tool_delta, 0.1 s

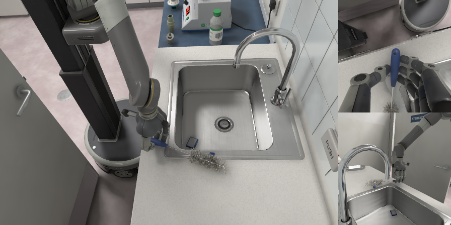R -135 818 492, -4 100 2, 40 0 92, 19, tips 0 -22 175, 30 20 177, 0 20 177, -30 17 177. Camera 864, -8 80 60, 100 10 0

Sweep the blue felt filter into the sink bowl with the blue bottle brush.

R500520500500500500485t500521491i500487495m500493498r500488496
